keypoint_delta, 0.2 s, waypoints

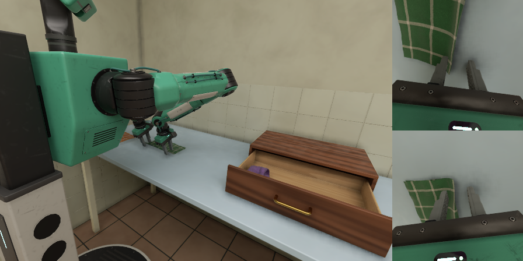R -141 436 966, 17 95 25, -53 30 -79, 35. L -295 438 1078, 18 95 26, -53 32 -79, 35. Base. Camera 462, 1 31 95, 100 -4 0

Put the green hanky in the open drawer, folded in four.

R499470497482513485483502470 L484468511480503472487514483 B500500500
